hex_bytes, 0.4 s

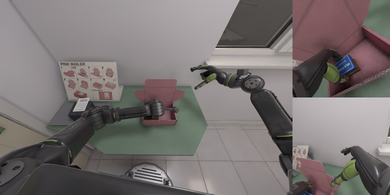R 268 336 436, -76 61 22, 0 -34 94, 96, tips 15 -12 123, 24 106 124, 6 106 125, -10 40 66, -21 39 60. L 42 566 361, -11 99 0, 0 0 -100, 50, tips 15 -13 124, 24 -78 125, 6 -78 125, -10 -43 56, -22 -41 51. Base. Head 9 49. Camera 1404, 0 75 66, 100 0 0

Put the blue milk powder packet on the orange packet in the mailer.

8008008008008008000008008008008008008008008008008008008008008008008128018B3800800800A1C800800800800800800800800800800800800800800800800800800800800
